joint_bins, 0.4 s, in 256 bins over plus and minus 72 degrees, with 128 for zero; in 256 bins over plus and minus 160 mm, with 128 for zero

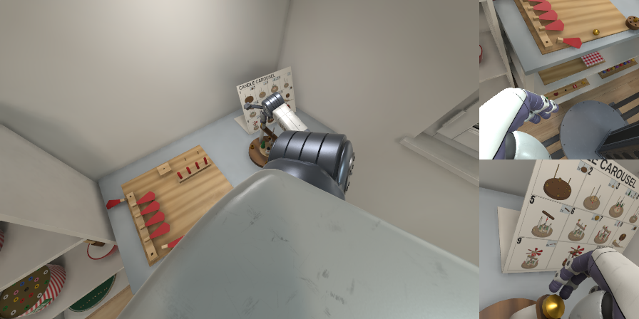R joints -23 38 42 99 22 -73 37, 323 -678 932, -2 1 -100, 47 -88 -1, 33, tips 15 23 124, 24 71 125, 6 71 125, -10 41 64, -22 40 58. L joints -57 39 48 133 95 -92 -11, 152 333 1006, -57 -37 -74, -79 49 37, 96, tips 15 12 123, 21 -106 124, 4 -106 125, -13 -107 122, -28 -104 102. Torso joints 821. Base. Head -58 55. Camera 89 -61 1521, 30 -49 -82, -85 -53 0

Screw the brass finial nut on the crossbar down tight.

110 143 134 108 202 152 34 87 128 128 128 128 128 128 128 128 128 128 127 129 129 128 129 128 128 128 128 128 128 128 255 128 128 128 128 128 128 128 128 128 128 128 128 128 128 128 128 128 128 128 128 128
